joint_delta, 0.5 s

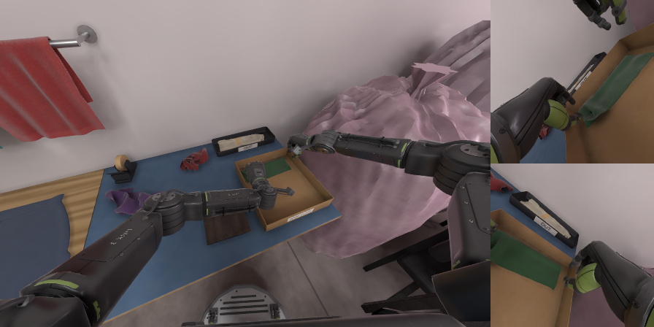R joints 89 45 -113 80 58 -23 43, 646 -247 914, 21 4 -98, 93 31 21, 11, tips 15 29 124, 15 65 125, 7 44 74, -10 40 66, -21 39 59. L joints 58 -2 -94 70 -12 -81 90, 581 -69 856, 53 19 -83, -85 4 -53, 11, tips 15 -29 124, 15 -65 125, 7 -44 74, -10 -40 66, -21 -39 60. Torso joints 454. Base. Head -3 46. Camera 105 -7 1423, 69 -3 -72, -5 -100 0

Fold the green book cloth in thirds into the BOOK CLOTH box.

R499500500499499500501499t500500500i500500500m500500500r500500500l500500500 L476493509473470517504499t500501500i500500500m500501499r500500500l501500499 B500500500 E500500
